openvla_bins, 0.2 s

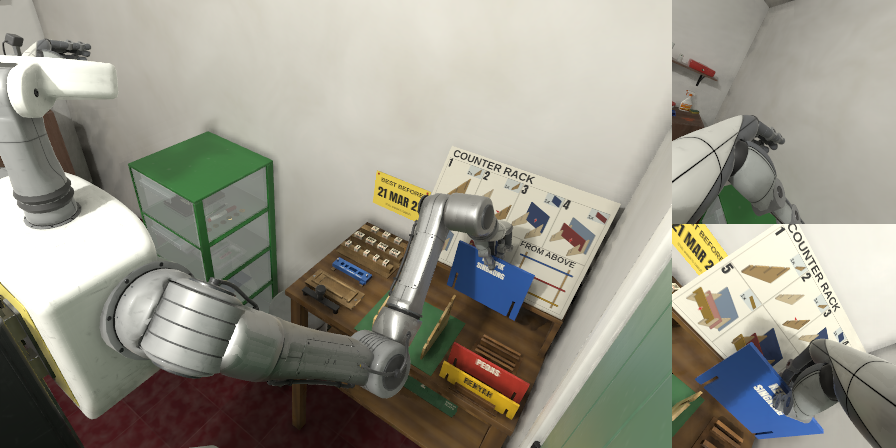R 370 90 1027, 27 83 49, 60 -54 59, 1, tips 17 42 134, 26 59 135, 6 59 135, -11 47 60. L -577 -378 1024, 73 -4 69, 51 70 -50, 104, tips 9 10 133, 25 -112 135, 6 -113 135, -11 -113 131. Base. Camera 947, 5 -79 -61

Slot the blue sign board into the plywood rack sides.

98 116 141 127 128 129 0 128 128 128 128 128 128 128 128 128 128 128 128 128 128 128 128 128 128 255 128 128 128 128 128 128 128 128 128 128 128 128 128 128 128
